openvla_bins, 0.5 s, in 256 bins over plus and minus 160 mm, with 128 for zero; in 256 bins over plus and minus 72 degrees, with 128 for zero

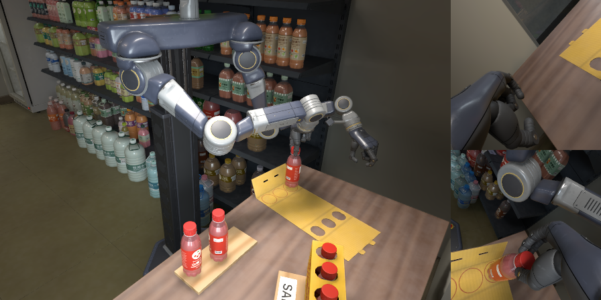R 256 -1 1172, -1 87 49, 9 -48 87, 23, tips 14 27 124, 23 63 125, 5 66 125, -10 43 56, -22 42 51. L 512 58 1192, 8 93 35, -49 -27 83, 22, tips 16 -21 107, 17 -73 107, 6 -43 74, -10 -40 66, -22 -39 60. Base. Camera 735, 1 -88 -48

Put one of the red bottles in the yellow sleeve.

127 136 133 128 127 128 22 128 128 128 128 128 128 128 128 128 128 128 128 128 128 128 128 128 128 128 128 128 58 128 128 128 128 128 128 128 128 128 128 128 128 128 128 128 128 128 128
